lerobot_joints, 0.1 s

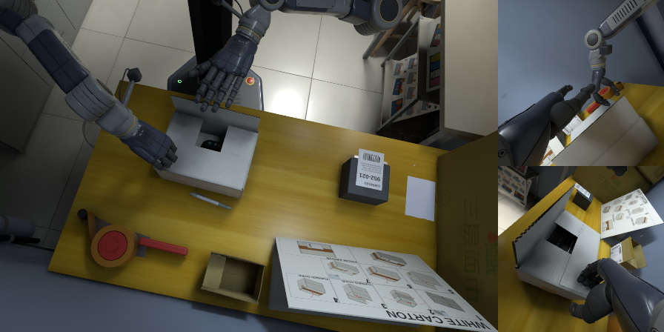R joints 42 74 -87 81 86 -65 -28, 528 -138 883, -7 -13 -99, 44 89 -15, 41, tips 15 19 125, 21 75 126, 4 75 125, -13 76 122, -27 77 109. L joints 51 61 -103 133 7 -62 62, 417 24 980, 40 -24 -88, -76 44 -47, 48, tips 78 -84 83, 26 -143 98, 5 -153 103, -17 -143 99, -37 -120 89. Torso joints 562. Base. Camera 810 31 1645, -29 8 -95, 5 100 7
{"right_j1.pos": 42.3, "right_j2.pos": 73.8, "right_j3.pos": -87.0, "right_j4.pos": 81.0, "right_j5.pos": 86.5, "right_j6.pos": -64.8, "right_j7.pos": -28.3, "right_grip.pos": 42, "right_thumb_x.pos": 15.0, "right_thumb_y.pos": 19.0, "right_thumb_z.pos": 124.6, "right_index_x.pos": 20.6, "right_index_y.pos": 74.6, "right_index_z.pos": 125.5, "right_middle_x.pos": 4.1, "right_middle_y.pos": 74.6, "right_middle_z.pos": 125.1, "right_ring_x.pos": -12.7, "right_ring_y.pos": 75.7, "right_ring_z.pos": 121.5, "right_little_x.pos": -27.1, "right_little_y.pos": 77.2, "right_little_z.pos": 109.4, "left_j1.pos": 51.2, "left_j2.pos": 61.3, "left_j3.pos": -102.5, "left_j4.pos": 133.2, "left_j5.pos": 6.6, "left_j6.pos": -62.0, "left_j7.pos": 61.5, "left_grip.pos": 50, "left_thumb_x.pos": 77.8, "left_thumb_y.pos": -84.2, "left_thumb_z.pos": 83.1, "left_index_x.pos": 26.2, "left_index_y.pos": -142.8, "left_index_z.pos": 97.6, "left_middle_x.pos": 4.5, "left_middle_y.pos": -152.5, "left_middle_z.pos": 103.1, "left_ring_x.pos": -17.0, "left_ring_y.pos": -142.5, "left_ring_z.pos": 99.3, "left_little_x.pos": -37.1, "left_little_y.pos": -120.0, "left_little_z.pos": 89.4, "t1.pos": 562.4, "forward.pos": 0.0, "left.pos": 0.0, "turn_left.pos": 0.0}

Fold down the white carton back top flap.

{"right_j1.pos": 42.3, "right_j2.pos": 73.7, "right_j3.pos": -87.5, "right_j4.pos": 80.6, "right_j5.pos": 85.9, "right_j6.pos": -64.9, "right_j7.pos": -28.5, "right_grip.pos": 41, "right_thumb_x.pos": 14.8, "right_thumb_y.pos": 19.2, "right_thumb_z.pos": 124.6, "right_index_x.pos": 19.9, "right_index_y.pos": 71.2, "right_index_z.pos": 125.5, "right_middle_x.pos": 4.1, "right_middle_y.pos": 74.5, "right_middle_z.pos": 125.1, "right_ring_x.pos": -12.7, "right_ring_y.pos": 75.5, "right_ring_z.pos": 121.5, "right_little_x.pos": -27.1, "right_little_y.pos": 77.1, "right_little_z.pos": 109.4, "left_j1.pos": 51.0, "left_j2.pos": 61.4, "left_j3.pos": -102.4, "left_j4.pos": 133.1, "left_j5.pos": 6.8, "left_j6.pos": -62.0, "left_j7.pos": 61.5, "left_grip.pos": 32, "left_thumb_x.pos": 57.6, "left_thumb_y.pos": -103.4, "left_thumb_z.pos": 74.5, "left_index_x.pos": 26.4, "left_index_y.pos": -143.2, "left_index_z.pos": 97.1, "left_middle_x.pos": 4.7, "left_middle_y.pos": -153.6, "left_middle_z.pos": 102.4, "left_ring_x.pos": -17.3, "left_ring_y.pos": -144.2, "left_ring_z.pos": 98.0, "left_little_x.pos": -39.7, "left_little_y.pos": -120.8, "left_little_z.pos": 87.6, "t1.pos": 562.0, "forward.pos": 0.0, "left.pos": 0.2, "turn_left.pos": 0.0}
